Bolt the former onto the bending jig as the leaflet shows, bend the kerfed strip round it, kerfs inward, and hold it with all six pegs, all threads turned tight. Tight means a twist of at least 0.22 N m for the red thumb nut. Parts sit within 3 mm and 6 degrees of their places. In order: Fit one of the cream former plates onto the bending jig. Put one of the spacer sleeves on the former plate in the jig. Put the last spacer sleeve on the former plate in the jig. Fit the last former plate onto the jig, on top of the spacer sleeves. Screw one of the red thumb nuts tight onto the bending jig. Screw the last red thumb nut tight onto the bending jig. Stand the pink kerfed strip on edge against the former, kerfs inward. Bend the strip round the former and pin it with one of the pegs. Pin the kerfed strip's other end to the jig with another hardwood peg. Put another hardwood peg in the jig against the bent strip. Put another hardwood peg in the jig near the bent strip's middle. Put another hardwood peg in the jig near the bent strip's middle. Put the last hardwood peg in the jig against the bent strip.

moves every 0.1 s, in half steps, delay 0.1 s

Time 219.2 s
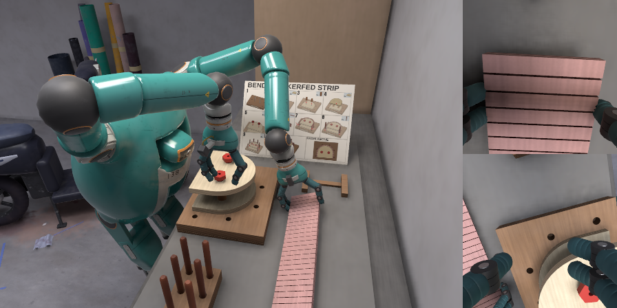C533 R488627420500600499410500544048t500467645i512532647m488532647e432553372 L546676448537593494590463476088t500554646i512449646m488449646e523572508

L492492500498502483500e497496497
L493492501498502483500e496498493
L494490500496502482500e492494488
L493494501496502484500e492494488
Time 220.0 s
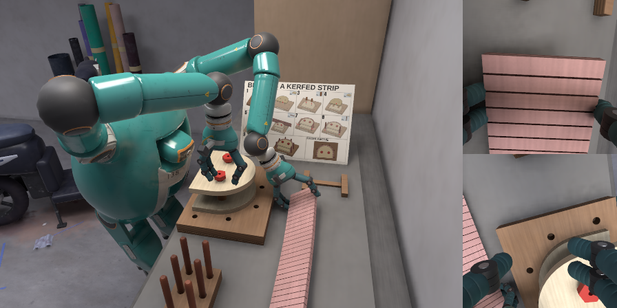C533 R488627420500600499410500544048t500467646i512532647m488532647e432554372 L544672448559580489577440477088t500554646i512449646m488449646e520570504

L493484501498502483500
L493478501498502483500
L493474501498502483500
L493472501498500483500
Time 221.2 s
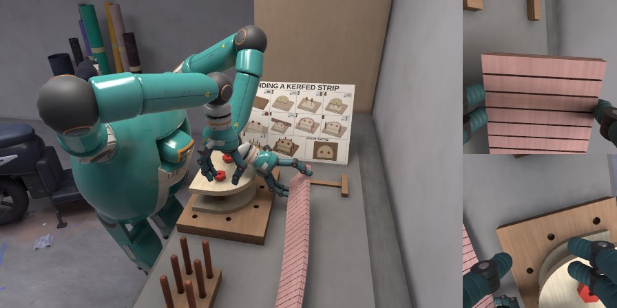C533 R488627420500600499410500544048t500467646i512532647m488532647e432554372 L540656448584552485548416476088t500554646i512449646m488449646e510563494

L493480501498502483500
L493482501498500483500
L493482501498500483500
L494482500498502483500
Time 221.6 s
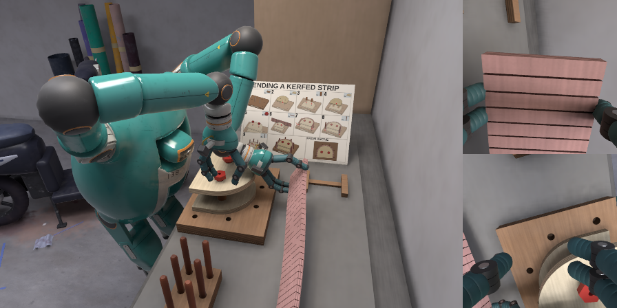C533 R488627420500600499410500544048t500467646i512532647m488532647e432554372 L538651448590541483537410476088t500554646i512449646m488449646e506562490

L492482500496502484500
L492482500496502484500
L493484501496502484500
L493482501495502483500
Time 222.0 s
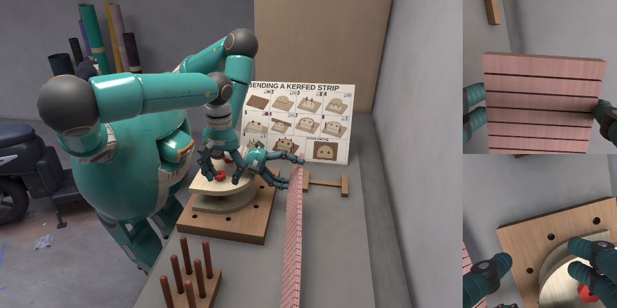C533 R488627420500600499410500544048t500467645i512532647m488532647e432554372 L537647448594529481525406475088t500554646i512449646m488449646e503563486

L492480500496504482500
L490474501496504479500
L490470501494504479500
L493474501483502488500e485498490
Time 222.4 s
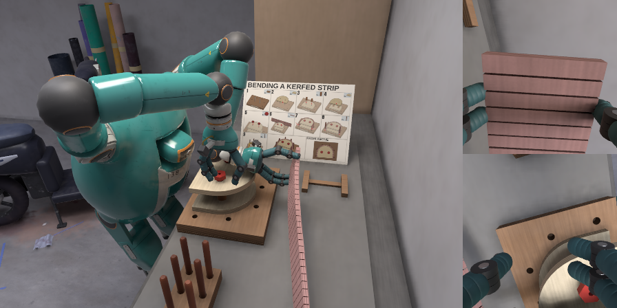C533 R488627420500600499410500544048t500467646i512532647m488532647e432554372 L535642448596516478510404475088t500554646i512449646m488449646e499564482

L497482500473500498500e487490495
L499488499469500505500
L500492500470500506500
L500494503474500505500
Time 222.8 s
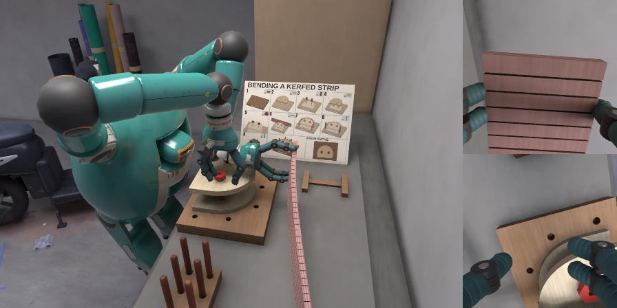C533 R488627420500600499410500544048t500467646i512532647m488532647e432554372 L534638448597508476506401489088t500554646i512449646m488449646e497563480

L500496500479500504500
L500498500
L500498500493500501500
hold
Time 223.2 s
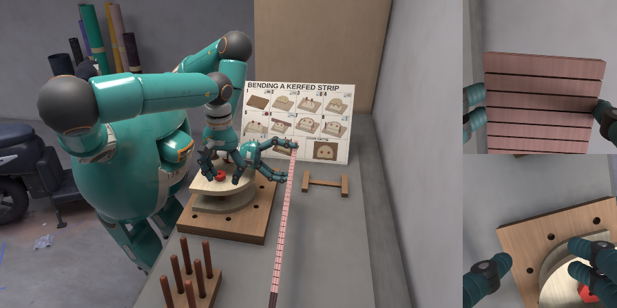C533 R488627420500600499410500544048t500467646i512532647m488532647e432554372 L534637448596508475509400502088t500554646i512449646m488449646e499563482

hold
Lt500476498m500523499
hold
hold
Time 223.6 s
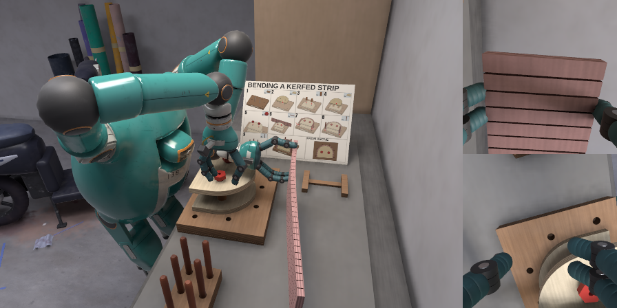C533 R488627420500600499410500544048t500467646i512532647m488532647e432554372 L534637449596508475509400502088t500554646i512449646m488449646e499563482

hold
hold
L500490500
L501478501497502500500
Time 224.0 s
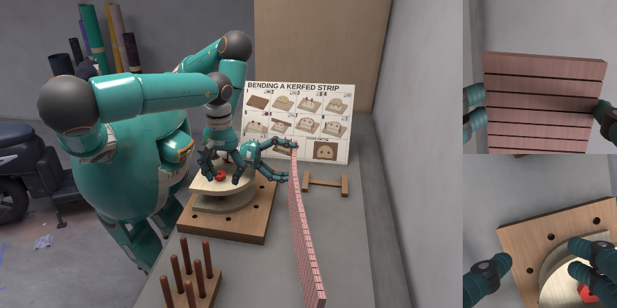C533 R488627420500600499410500544048t500467646i512532647m488532647e432554372 L534637448596508475509400502088t500554646i512449646m488449647e499563482

L505468506
L511464512499502501500
L525470523499504501500
L540478536497506500500
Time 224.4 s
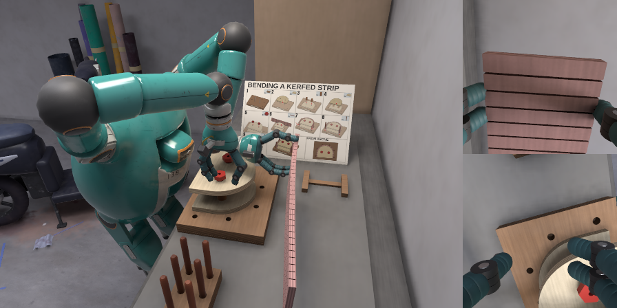C533 R488627420500600499410500544048t500467645i512532647m488532647e432554372 L535631450596508473509400501088t500554646i512449646m488449646e499557487

L552488547497508500500e544486563
L559496554496510501500e567500588
L566500561496512501500e580514614
L569502564496512501500e578518635
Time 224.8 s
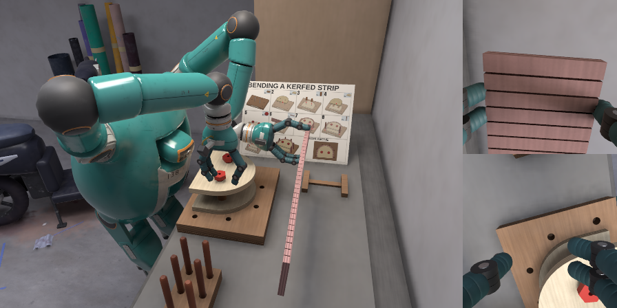C533 R488627420500600499410500544048t500467646i512532647m488532647e432554372 L546628459594509468509400499088t500554646i512449646m488449646e507553501

L569504564494512500500e567528643
L566516561496512501500e554544642
L562530557497510500500e543552630
L557544554496510498500e535564613
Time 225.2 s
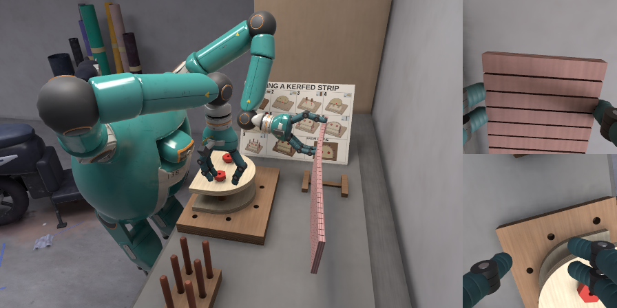C533 R488628420500600499410500544048t500467646i512532647m488532647e432554372 L561630473591509459509400499088t500554646i512449646m488449647e522559531

L546560542496508501500e531574589
Re500500500 L535560531494506500500e522574570
L525562523496506501500e518574554
L519554518e513566543
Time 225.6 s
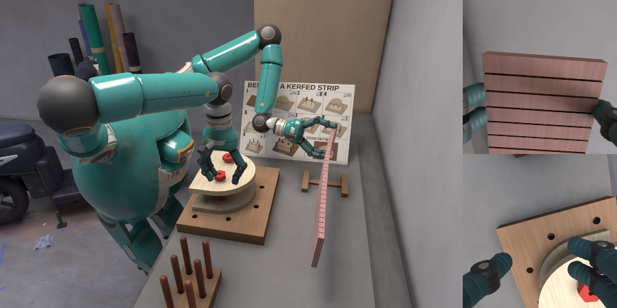C533 R488628420500600499410500544048t500467646i512532647m488532647e432554371 L572642482589509454509400498088t500554646i512449646m488449646e528575550

L512546513496502501500e509556536
L510542510496502501500e506550530
L510524507494502500500e502530520
L505522506e501524516
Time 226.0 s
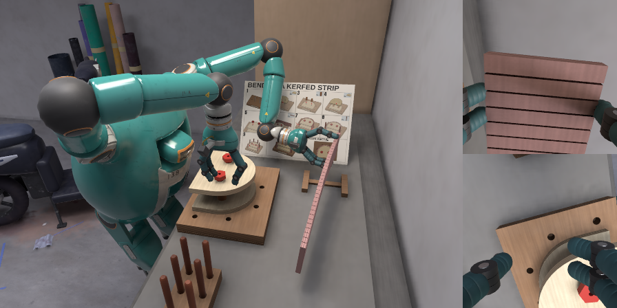C533 R488627420500600499410500544048t500467646i512532647m488532647e432554371 L575653485588508452508400498088t500554646i512449646m488448647e530587557

L503510503497502503500e498514513
hold
hold
hold
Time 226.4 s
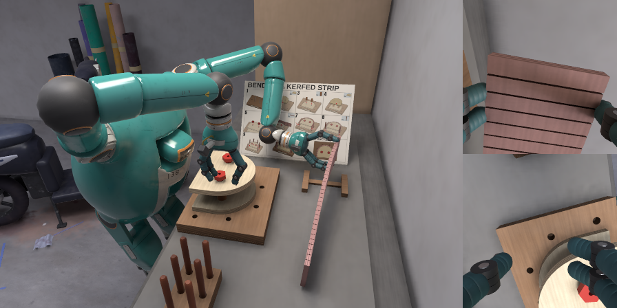C533 R488627420500600499410500544048t500467646i512532647m488532647e432554372 L576656487587509451509400498088t500554646i512450646m488447647e530591559

hold
B496497504
B488490512
B479482522
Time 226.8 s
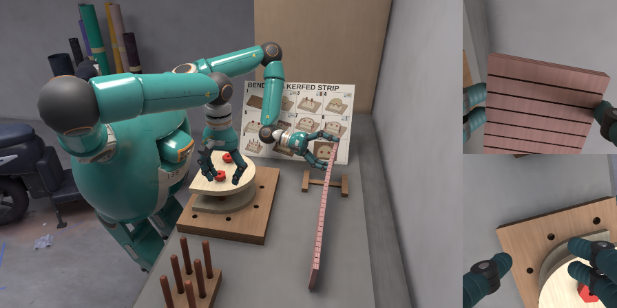C533 R488628420500600499410500544048t500467646i512532647m488532647e432554371 L576656487587509452509400498088t500553645i512450646m488447647e529591560

B471475531
B466470536
B465469537
B468472534
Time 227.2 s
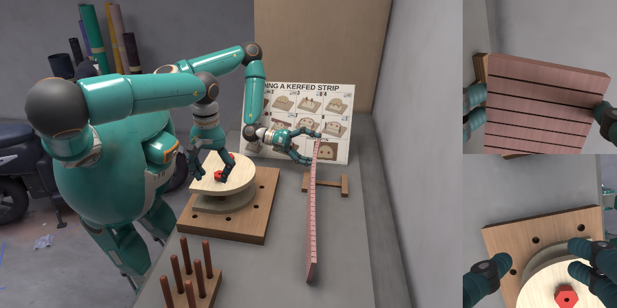C533 R479627422500600499407500536048t500467646i512532647m488532647e428554369 L560656496591509459509400498087t500553645i512450646m488448647e508591565

B474477528
B482485519
B492494508
hold
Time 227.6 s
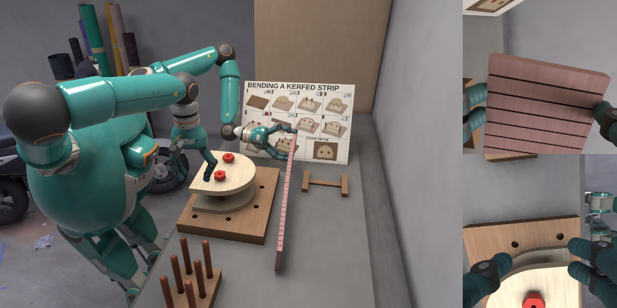C533 R469627423500600499404500528048t500467646i512532647m488532647e423554366 L543656504594509467509400499087t500553645i512451646m488448647e486591568

hold
hold
hold
hold
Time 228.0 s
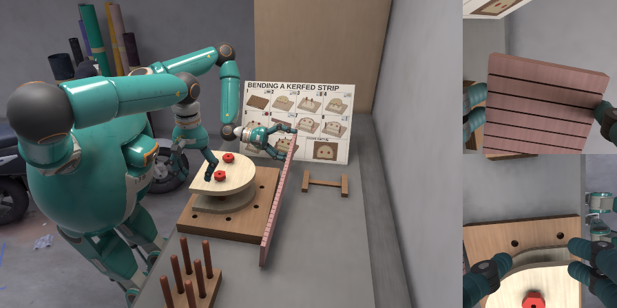C533 R470628424500600499404500527048t500467646i512532647m488532647e423554366 L544656504594509467509400499088t500554645i512450646m488447647e486591568

hold
hold
hold
hold
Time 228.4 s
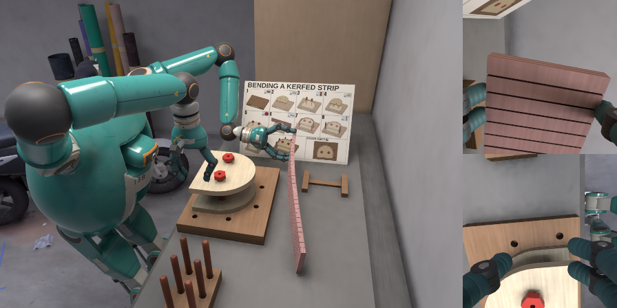C533 R469627423500600499404500527048t500467646i512532647m488532647e423554366 L544656504594509468509400499089t500554645i512450646m488447647e486591568

L491498503493502501500
L484498507491502503500e489508524
L474500511491504503500e482516536
L469498513489504503500e478520543
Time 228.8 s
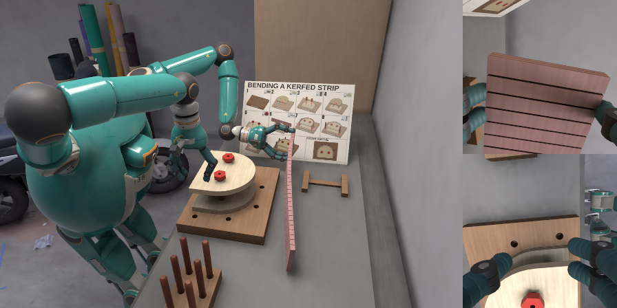C533 R469628423500600499404500527048t500467646i512532647m488532647e423554366 L542656505594509467510401501089t500554645i512450646m488447647e485591570

L464496515486506502500e473520547
L460500513486506502500e472522549
L463498513486506502500e470520544
L470500512489504503500e473516539
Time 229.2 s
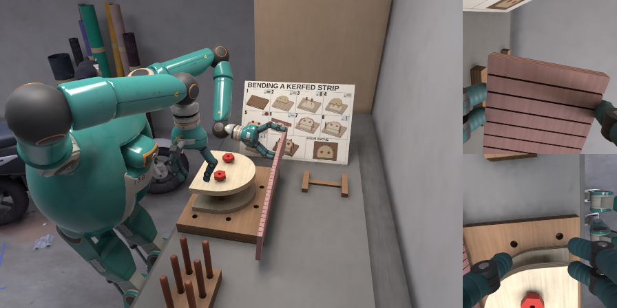C533 R469628423500600499404500527048t500467646i512532647m488532647e423554366 L534656508592509463512401506089t500554645i512450646m488447647e480595580

L480506508491504503500e482518522
L490508504e491514511
L496508501e496512507
hold
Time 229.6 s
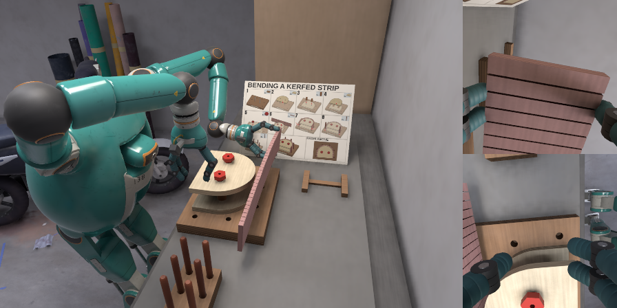C533 R469627423500600499404500527048t500467645i512532647m488532647e423554366 L530657509591508460513401510089t500554645i512450646m488447647e476598585

hold
hold
L497500500
hold
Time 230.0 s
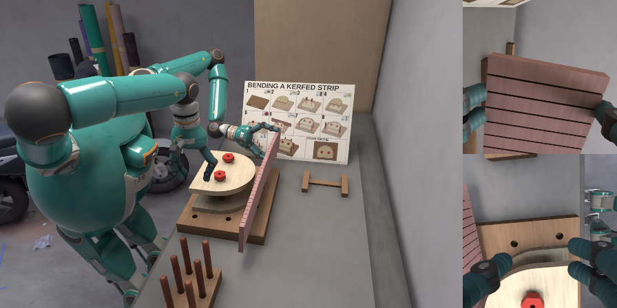C533 R469627423500600499404500527048t500467646i512532647m488532647e423554366 L530658509591508460513401510089t500554645i512450646m488447647e475599585

L497502500494498500500
L494502500
L494502500
L496500501494498500500
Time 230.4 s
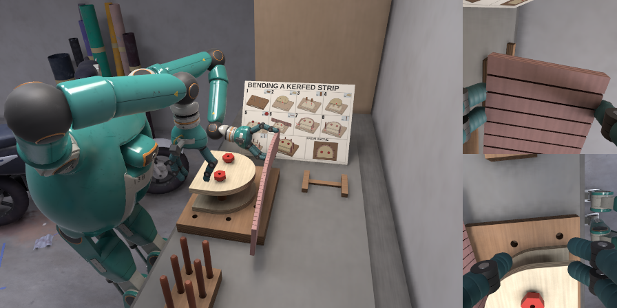C533 R469627423500600499404500527048t500467646i512532647m488532647e423554366 L529658509592507461512401511089t500554645i512450646m488447647e476600585

L496502501
L494502500496498498500
L494502500
L496502501
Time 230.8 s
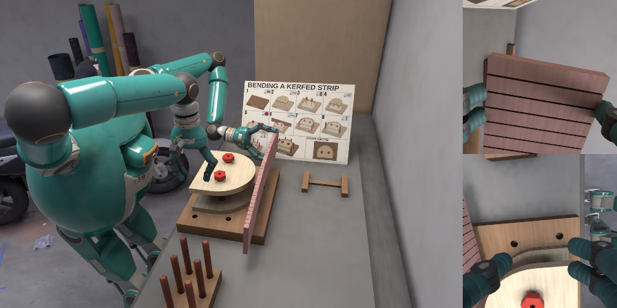C533 R469627423500600499404500527048t500467646i512532647m488532647e423554366 L528659510592506462511401511089t500554645i512450646m488447647e476602584

L496502501494498500500
L496502501
L494502500496498498500
L494502500
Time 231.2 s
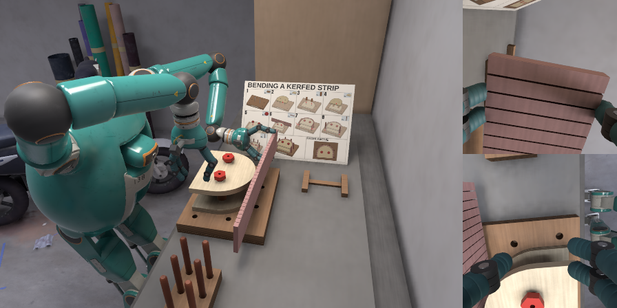C533 R469627423500600499404500527048t500467646i512532647m488532647e423554366 L527659510593505463510401512089t500554645i512450646m488447647e477603584

L494502500
L496502501494498500500
L494504503
L494502500
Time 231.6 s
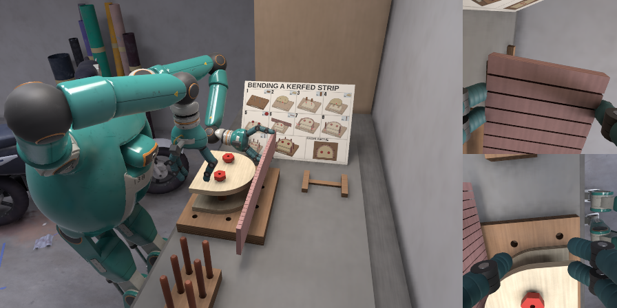C533 R469627423500600499404500527048t500467646i512532647m488532647e423554366 L526660510593504464509401512089t500554645i512450646m488447647e477604583

L494502500494498500500
L496502501
L496502501496498498500
L496502501
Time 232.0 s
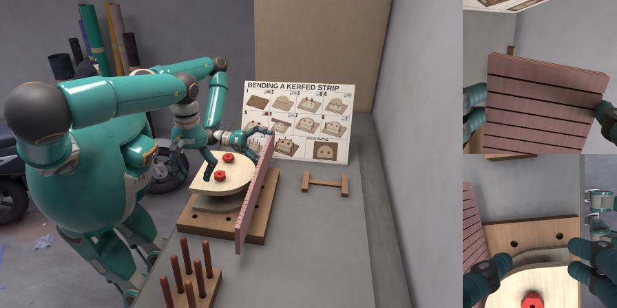C533 R469627423500600499404500527048t500467646i512532647m488532647e423554366 L525661510594503465508401513089t500554645i512450646m488447647e478606583

L496504501
L496502501494498500500
L494502500
L494504500
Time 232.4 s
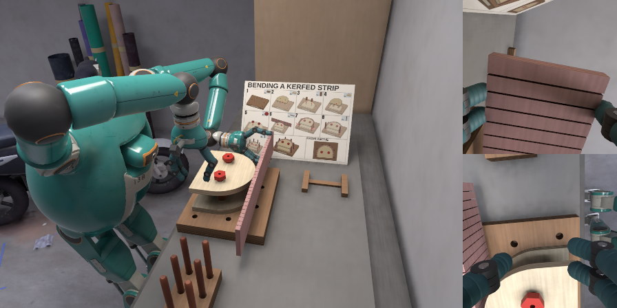C533 R469627423500600499404500527048t500467646i512532647m488532647e423554366 L524662511594502466506401513089t500554645i512450646m488447647e478607582

L496506501496500498500
L497506500
L497508500
L500506500
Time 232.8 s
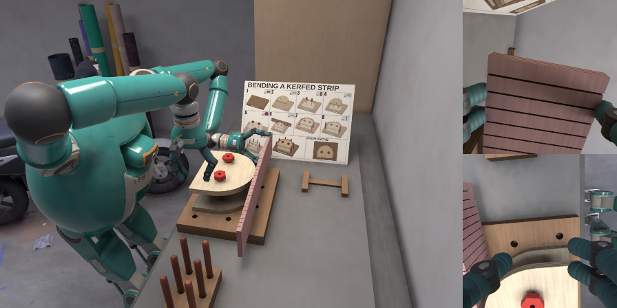C533 R469627423500600499404500527048t500467646i512532647m488532647e423554366 L523663511594500466505401513089t500554645i512450646m488447647e479609582

L500504500
hold
hold
hold
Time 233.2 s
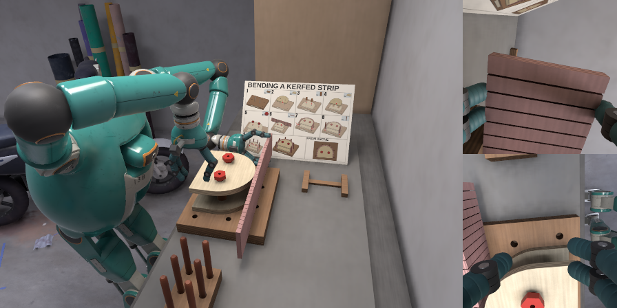C533 R469627423500600499404500527048t500467646i512532647m488532647e423554366 L523664511594500466505401513089t500554645i512450646m488447647e479610582

L500500500500500500500t500488500i500510500m500513500
L500500500501500499500t500499500i500500501m500500501
Lt500501500i500498500m500498500
L500500500497500503500t500502500i500498500m500497500
